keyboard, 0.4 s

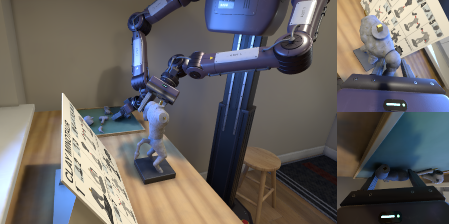R -215 451 1080, -69 64 33, -42 0 -91, 83. L -48 282 713, -47 72 -51, -88 -40 24, 45. Base. Camera 474, 3 36 93, 100 -8 0

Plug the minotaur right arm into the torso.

R> s1 x10 L> d6 r10 w6
